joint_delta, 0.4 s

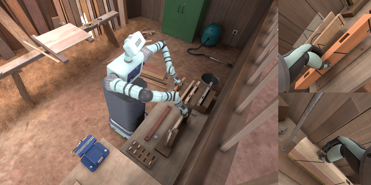R joints 113 26 -111 81 82 -63 112, 609 8 199, 6 -4 -100, 100 0 6, 8, tips 12 29 105, 18 50 106, 4 50 106. L joints -5 82 -25 123 23 -42 83, 388 387 62, 12 -1 -99, -99 0 -12, 17, tips 12 -30 105, 17 -60 104, 4 -60 105. Torso joints 215. Base. Camera 710 -736 1286, -38 51 -77, 80 60 0

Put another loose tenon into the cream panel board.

R511511503510512496493510t500494500i501507500m500507500 L450662589581564505593485t500487496i500507498m500507498 B500500500
